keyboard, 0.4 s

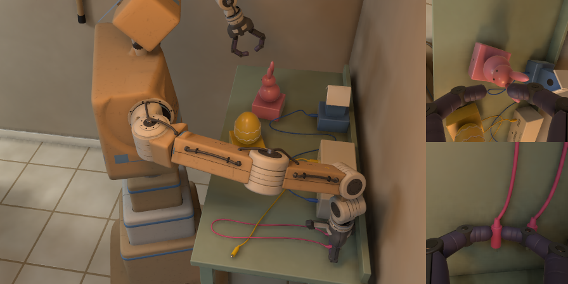R 318 1057 670, 2 99 12, 18 -12 98, 8, tips 0 -13 129, 0 12 131. L 128 815 1336, 42 91 1, 91 -42 5, 23, tips 0 20 130, 0 -20 130. Base. Camera 1056, -1 68 73, 100 2 0

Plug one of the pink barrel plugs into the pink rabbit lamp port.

R> x8 thumb 0 19 -15 index 0 -27 -24
